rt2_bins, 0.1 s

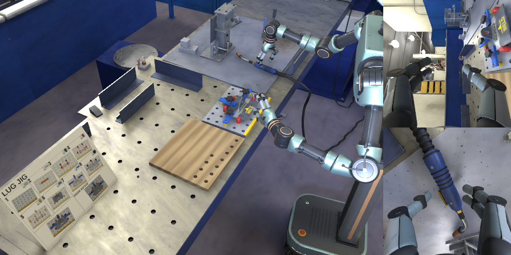R 580 -445 62, 7 -2 -100, 61 80 2, 60, tips 0 -40 145, 12 37 147, -12 38 147. L 502 203 253, 66 -75 2, 5 2 -100, 60, tips 0 39 146, 12 -39 146, -12 -38 146. Base. Camera 291 1502 1283, 28 -69 -67, -94 -35 -3

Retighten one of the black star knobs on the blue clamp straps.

0 129 128 139 128 128 128 133 128 128 128 128 128 128 128 128 128 128 128 128 128 128 128 133 128 128 128 128 128 128 128 128 128 128 128 128
